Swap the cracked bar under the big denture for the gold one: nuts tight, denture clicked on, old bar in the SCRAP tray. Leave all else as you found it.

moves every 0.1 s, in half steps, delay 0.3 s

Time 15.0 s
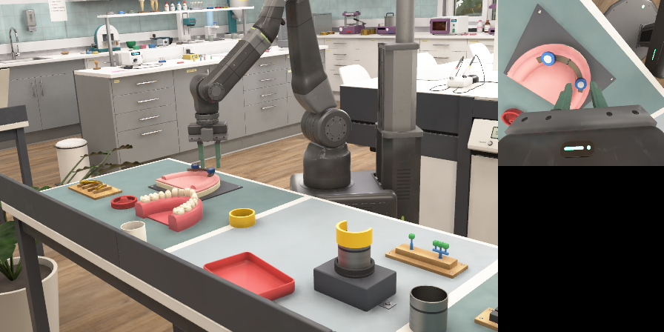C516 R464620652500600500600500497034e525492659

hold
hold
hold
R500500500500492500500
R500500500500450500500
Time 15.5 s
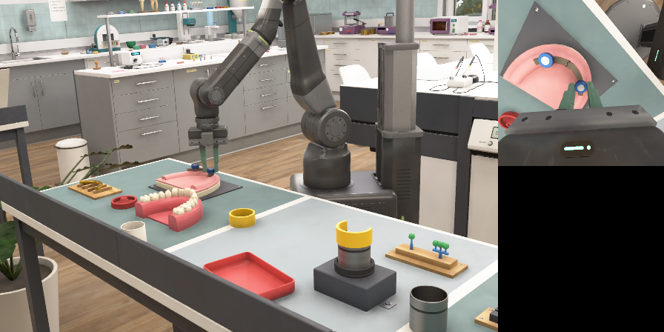C516 R464622652500600500600500497022e523492658

R500500500500406500500
R500500500500388500500
R500500500502384500500
R498500500502384500500
R498500500500384500500
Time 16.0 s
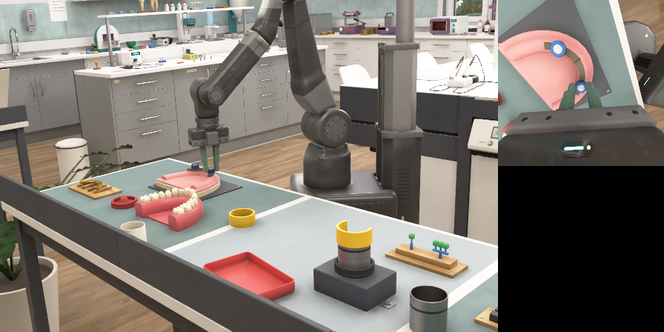C516 R464622652500600500590500544022e523492658

R498500500500382500500
R498500500500382500500
R497500497500384500500
R497500497500384500500
R497500497500382500500
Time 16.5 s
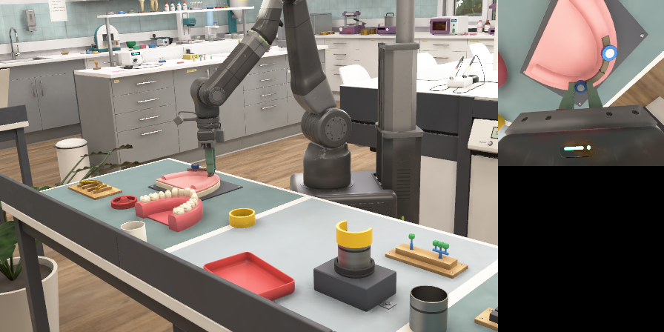C516 R464622653500600500500500600022e523492658

R497500495500382500500
R497500495500384500500
R499500496498384501500
R499500496498382500500
R500498494500382500500
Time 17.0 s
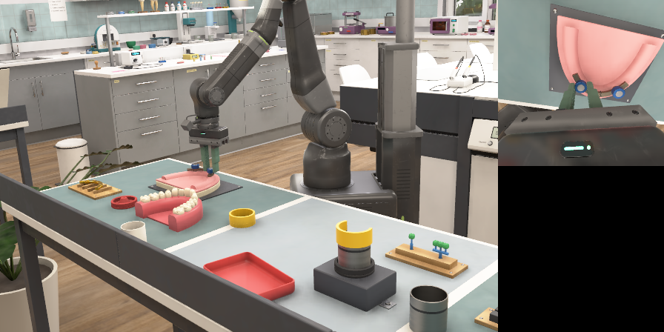C516 R464622653500600501410500544022e523492658

R501498494498384500500
R501498494498384500500
R501498494498384500500
R503498495500384500500
R503498497500382500500
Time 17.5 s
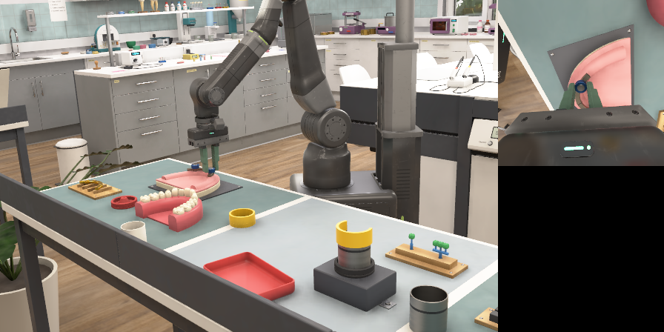C516 R464622653500600500421500439022e523492658

R503498497500390498500
R503498497500432498500
hold
hold
hold
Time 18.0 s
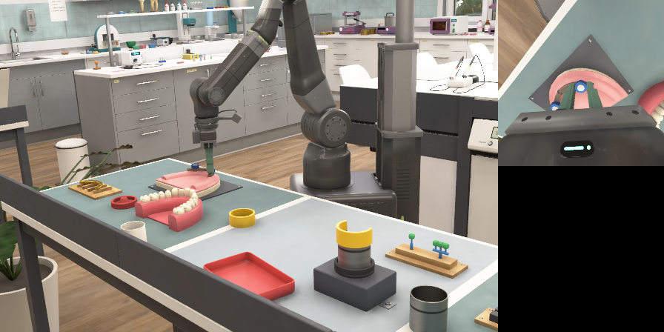C516 R464622652500600500513500401022e523492658

R502500500500500500500
hold
hold
hold
R502500499500500500510
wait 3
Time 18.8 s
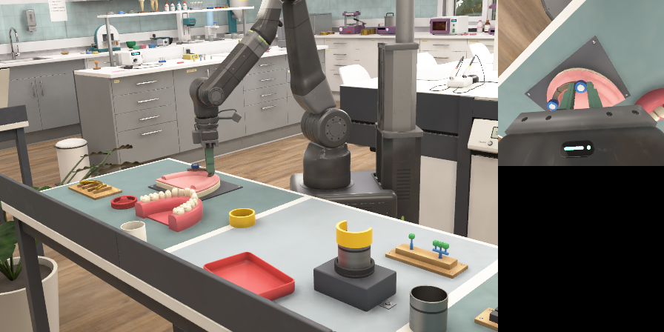C516 R464622652500600500518500402022e523492658

R501498502500520500500
R502498500500566500500
R502498500500602500500
R502500500500614500500
R500500500500616500500
